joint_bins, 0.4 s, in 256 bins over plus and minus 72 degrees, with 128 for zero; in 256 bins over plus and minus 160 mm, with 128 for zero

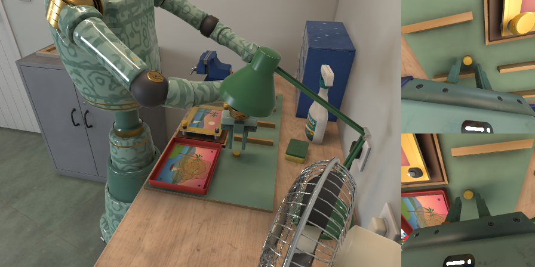R joints 60 25 -80 74 93 -94 -20, 482 -144 936, -2 2 -100, 99 14 -2, 33. L joints 53 25 -68 76 87 -101 -35, 483 157 937, 0 -1 -100, -92 39 0, 33. Torso joints 485. Base. Camera 584 -968 1534, -22 80 -56, 97 26 -1

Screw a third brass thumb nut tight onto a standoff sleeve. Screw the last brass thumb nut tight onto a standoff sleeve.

128 127 128 127 128 128 125 75 128 127 128 127 128 128 131 75 128 128 128 128
